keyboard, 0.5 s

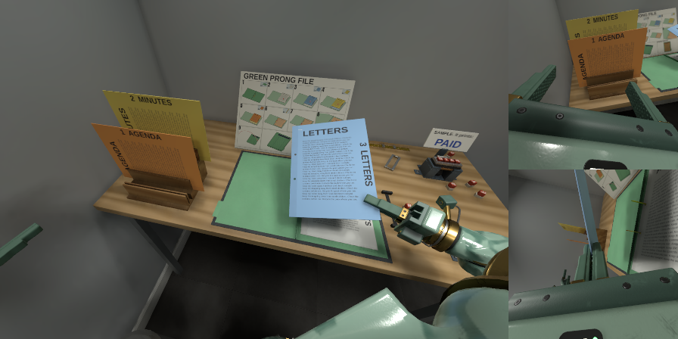R 280 395 279, -76 7 64, 31 91 27, 1. L -453 312 188, 33 7 94, 88 35 -33, 110. Base. Head -22 46. Camera 545, 0 72 70, 100 0 0

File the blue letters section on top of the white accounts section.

R> d41 f36 s8 k16 e5 j4 x1
